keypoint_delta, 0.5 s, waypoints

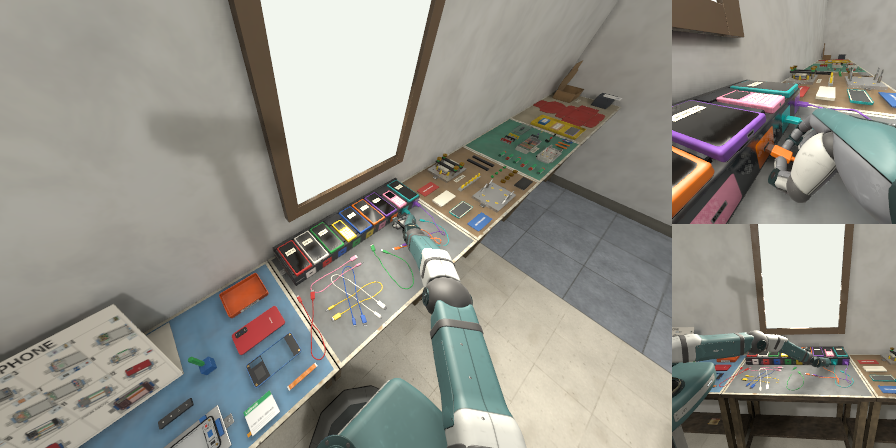R 290 815 695, -41 73 54, 76 -6 65, 4, tips 18 34 106, 18 59 108, 7 45 62. Base. Head 52 50. Camera 825, 0 77 64, 100 0 0

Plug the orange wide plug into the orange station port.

R497497501503500503496501497t501508495i502490494m500500500 B500500500
